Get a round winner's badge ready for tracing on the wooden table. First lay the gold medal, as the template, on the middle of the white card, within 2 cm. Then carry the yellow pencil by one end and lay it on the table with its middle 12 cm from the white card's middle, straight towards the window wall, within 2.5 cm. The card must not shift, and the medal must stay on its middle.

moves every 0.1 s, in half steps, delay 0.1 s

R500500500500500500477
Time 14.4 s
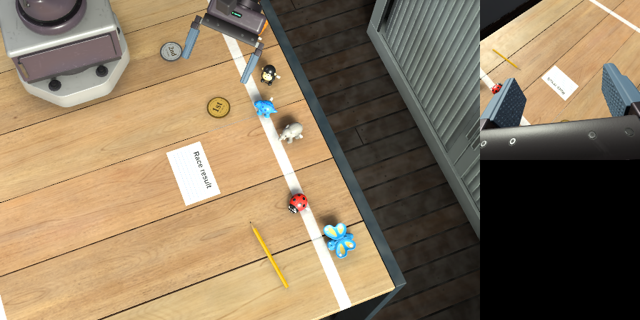C567 R491748400461551423408480533094e453674430

R500504500502498501500
R501510502502494499500
R502522507507486498500
R502534509511480499500
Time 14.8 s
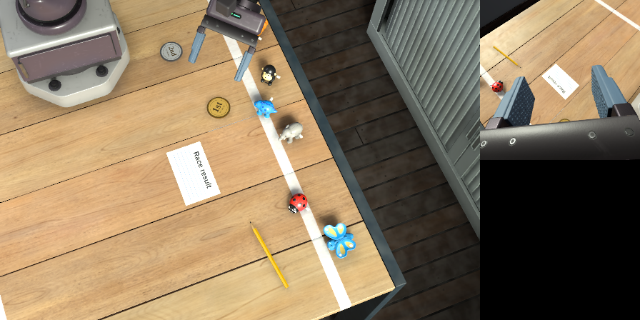C567 R491749400463552423407480531071e453674430

R503542511511474499500
R505548512513470498500
R505550512513468498500
R504548514513466498500
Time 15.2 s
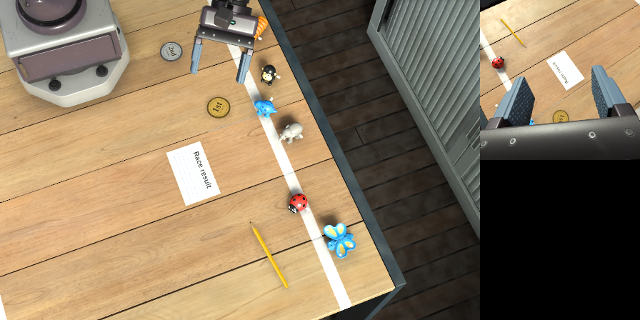C567 R492760402481560422402480508071e453674430

R502548515513466498500
R502548513513468500500
R502548513513468500500
R502546513513466500500
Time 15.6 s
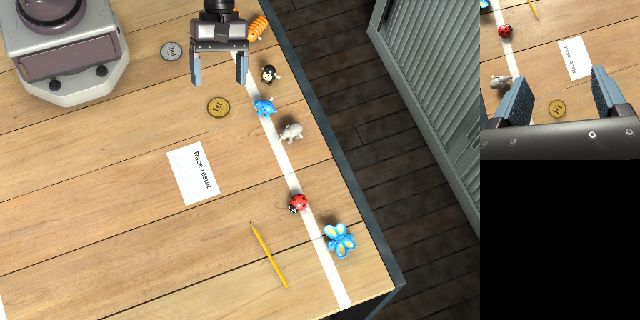C567 R493771405501567426404481481071e453674429

R502546515513466500500
R500546515513468500500
R500548515513468500500
R500548515513466500500
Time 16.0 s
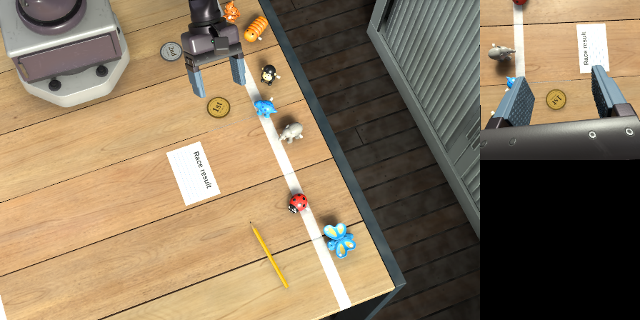C567 R493781409520574435412485455071e455676427

R502548515513466500500
R502548515515468500500
R501550517515468500500
R501550517513466500500
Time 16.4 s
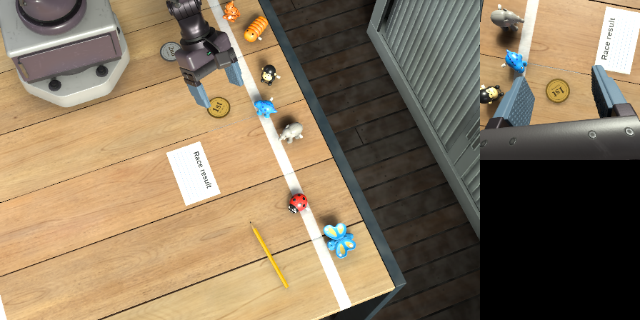C567 R493792412534580450426490433071e458681421

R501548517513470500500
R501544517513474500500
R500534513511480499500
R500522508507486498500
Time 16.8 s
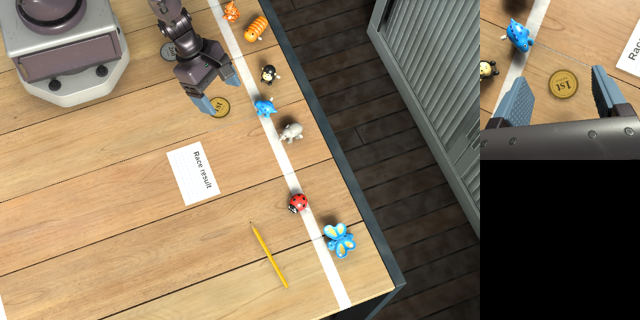C567 R493801415543583465441497420071e461689412

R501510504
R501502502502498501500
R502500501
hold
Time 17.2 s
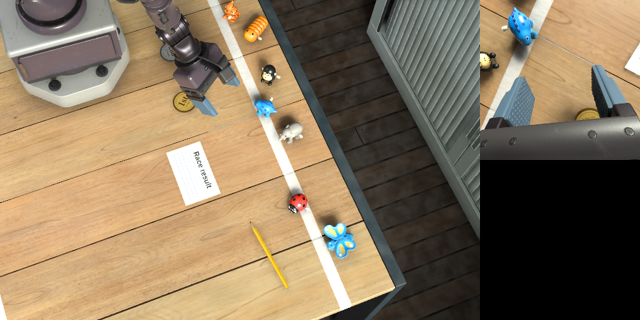C567 R493804417546584471446500416071e461692409

hold
hold
R494500500500506500500
R485500502498512499500
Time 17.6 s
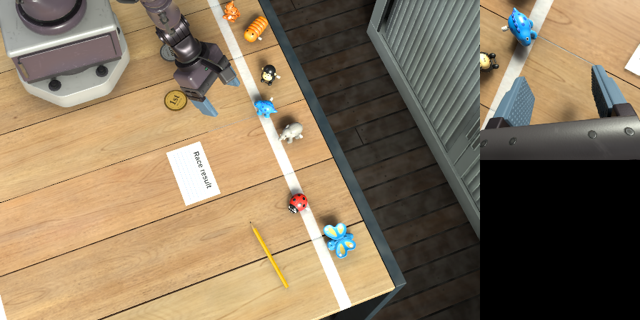C567 R493804417545584471446500416071e461692409

R476500503498520499500
R470500504500530500500
R468498503500536500500
R468498503499536502500
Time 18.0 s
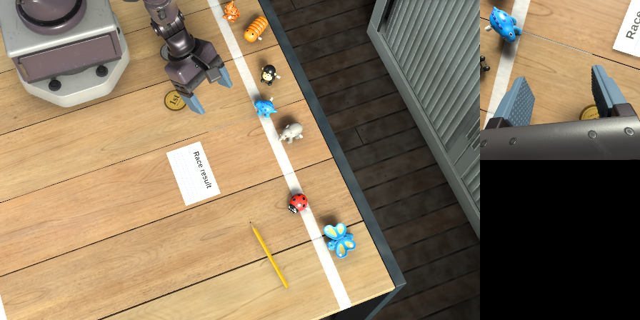C567 R488804417539584462431500428071e463693409

R470498504499536502500
R472498502500538500500
R470498502500538500500
R470500504502538501500
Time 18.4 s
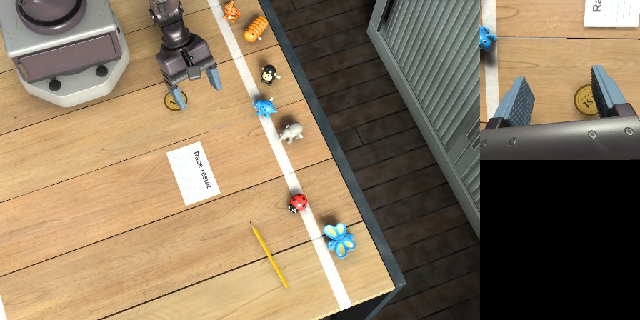C567 R481804418527584453413500450071e465693412

R469500506502538501500
R469498506500538500500
R469500506500534500500
R469502506500530500500
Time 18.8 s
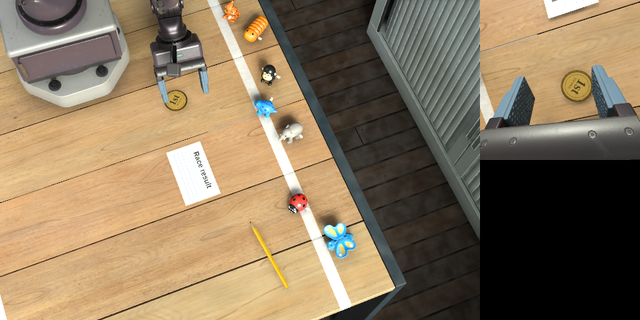C567 R474803419512584448403500477071e466694412

R476504503500522500500
R484506504502514501500
hold
R498502499500502500500
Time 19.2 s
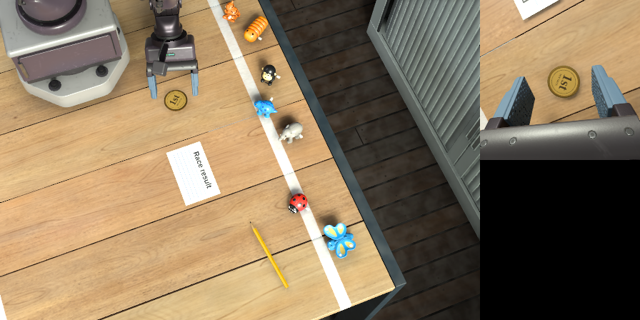C567 R469804420504585447400500492071e467696412

R500500500
hold
R501502498
R500514492
R500526485
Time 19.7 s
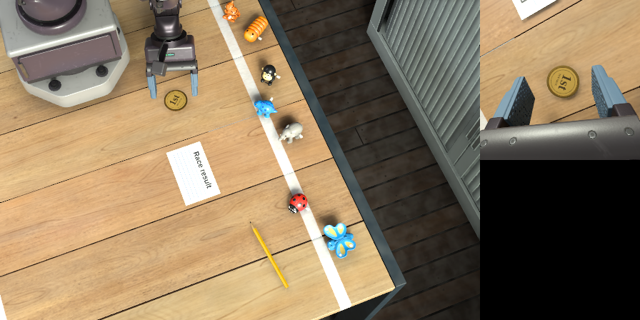C567 R469805420504585447400500492071e467696412

R500530487
R500528492
R501518496
R501508498
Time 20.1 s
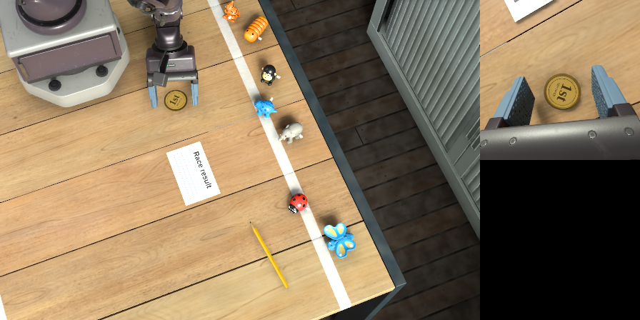C567 R469811417504585447400500492071e469702409

hold
hold
R500500500502500499460
R500500500502500499460
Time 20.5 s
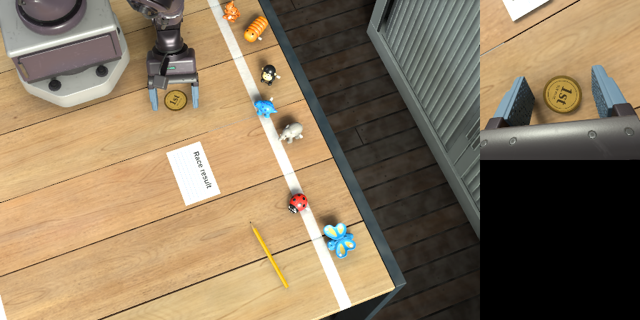C567 R469812417504585447400500492071e470703409

R500500500500500500460
R499500502500500500460
R500498500500500500490
R501490496500498500490
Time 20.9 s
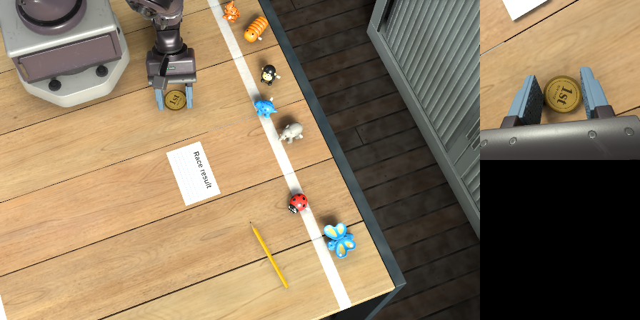C567 R469812417504585448400500492047e469703409

R503478488500498500490
R511468464
R517464436
R522470413
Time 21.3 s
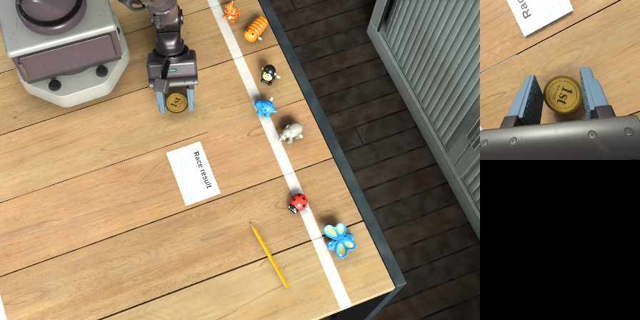C567 R471806411505585448400500491047e465697408

R525478401498502499500
R526490397
R525502399
R521514414e484518468
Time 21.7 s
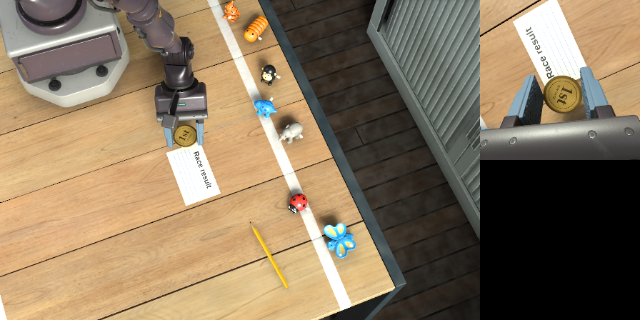C567 R477803389504585447400500492047e455690404

R514522437
R509524463
R505520483500498500500
R502512494
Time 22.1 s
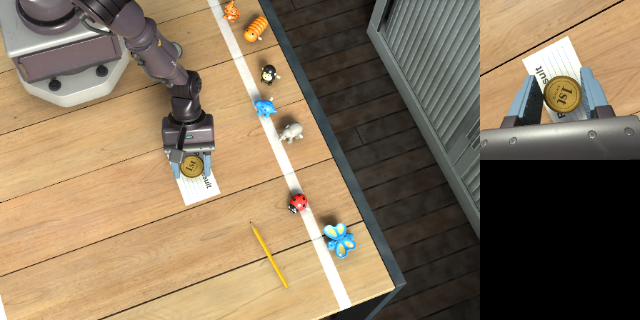C567 R479807377505585447400500492047e453694398

hold
R499500502
hold
R500500500
R501508498
R499516498499502502500
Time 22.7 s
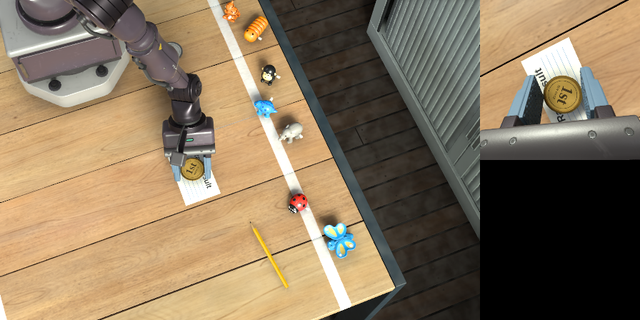C567 R480808377505585447400500492047e454696397

R499512498
R501506498500500500514
hold
hold
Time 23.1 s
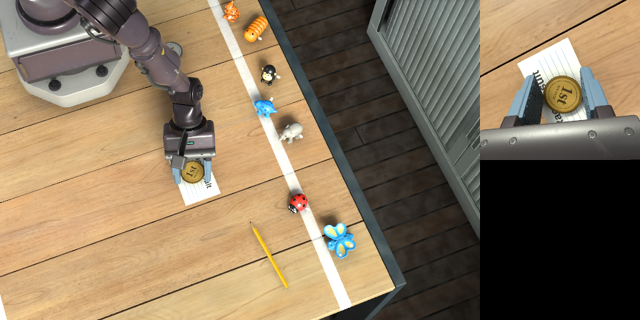C567 R479811376504585447400500492051e455698396

hold
hold
R502490499
R508480494500498500500
R525470480498492501500
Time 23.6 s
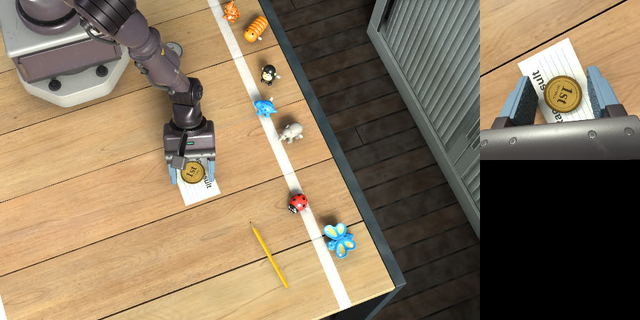C567 R480810376504585447400500492061e454698397

R542464462496486501467
R559468447494480500500
R571476437492474500500
R575486435494470500500
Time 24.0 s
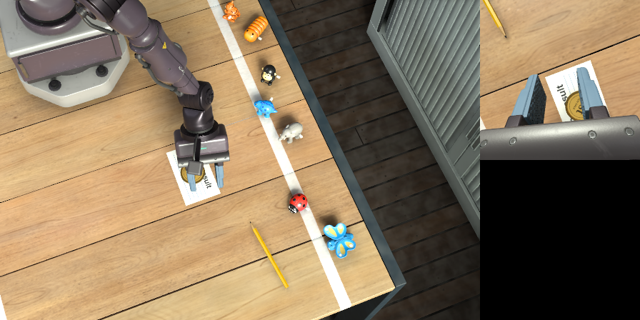C567 R488803369509583445402499482030e454694399

R575496435496470499500
R568508439497472497500
R558514450497476497500
R539516466497482497500
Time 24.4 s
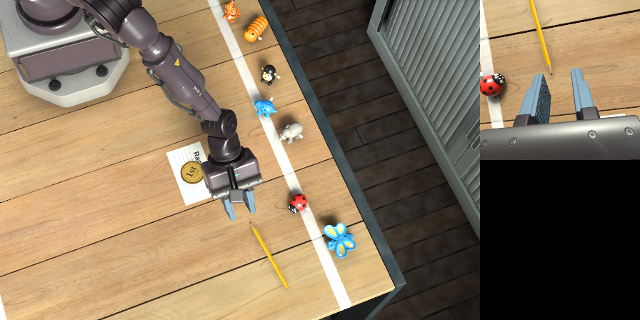C567 R505802354522581446408499461028e457700397

R523514480499490498500
R509508490501496498500
hold
hold
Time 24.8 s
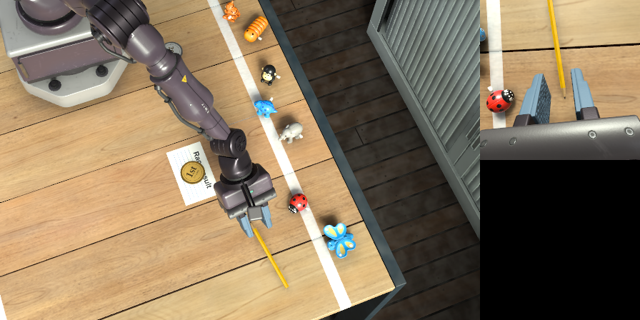C567 R510805349528580447412500453028e458705395

hold
R501514496
R505526491
R505526491
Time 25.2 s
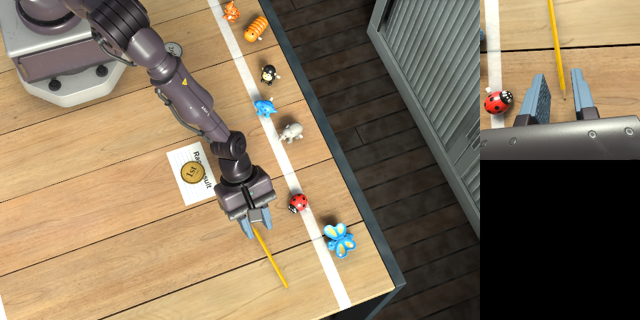C567 R511807348528580447412500453028e458706395

R502522494
R501516498
R500508500
R500504500
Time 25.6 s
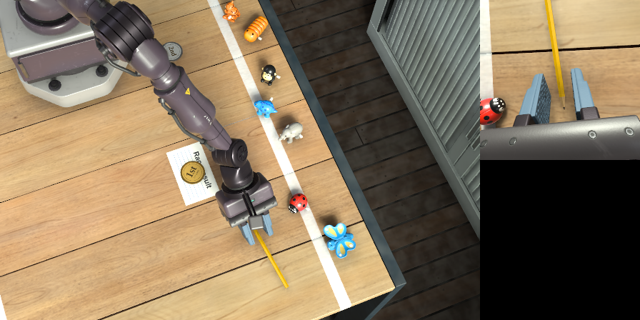C567 R511811347528580447412500453028e460710393

hold
hold
R500500500500498500472
hold
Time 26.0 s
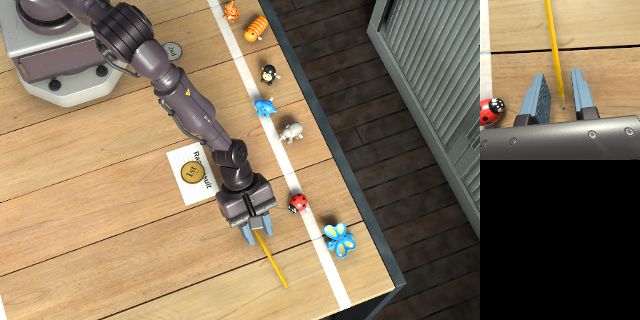C567 R511812347528580447412500453028e460711393

R500500500500500500500
hold
R500498500
R499492502500504500500
R498486501500508500500
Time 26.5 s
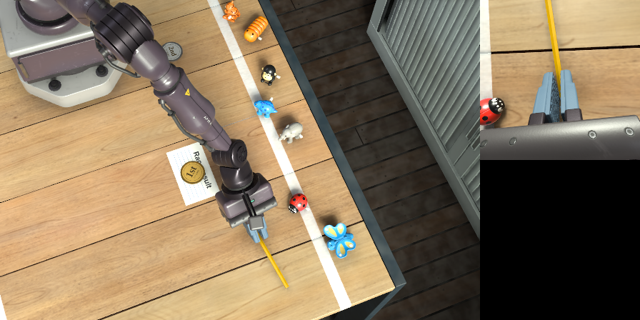C567 R511811347528580447412500453007e459711393

R493482504500516500500
R490480507500524500500
R484480512500532500500
R480482513500536500500e502488509
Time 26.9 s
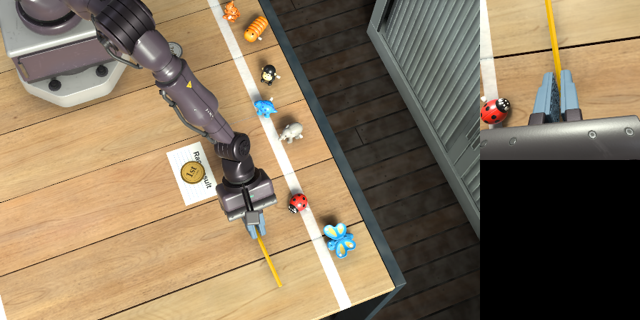C567 R510808348522580444407500464007e460707395

R479488515500538500500
R478490517500538500500
R478492519499538502500
R476494518499538502500
